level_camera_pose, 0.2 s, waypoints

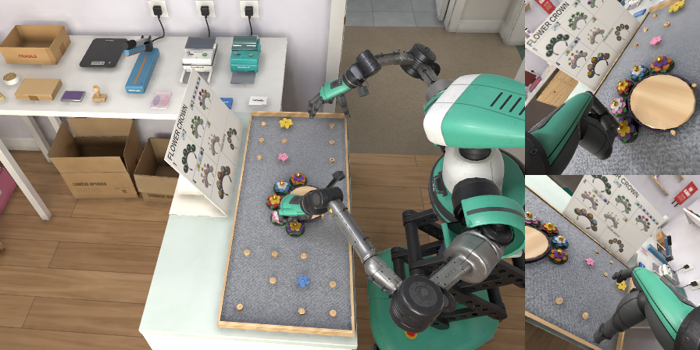R 175 1041 1141, 0 100 0, -100 0 8, 96, tips 15 -12 123, 24 106 124, 7 106 126, -10 40 66, -21 39 59. L 45 1127 783, 0 100 -1, 82 -1 -57, 0, tips 22 -44 81, 17 -47 124, 6 -44 74, -10 -40 66, -22 -39 60. Base. Camera 1190, -3 76 65, 100 5 0
R544760535500600500400500508096t500500500i500500500m500500500r500500500l500500500 L511782446500600499582499443000t500500500i500500500m500500500r500500500l500500500 B500500500

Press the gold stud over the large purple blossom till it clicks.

L511784446i500499500m500500501l500500501
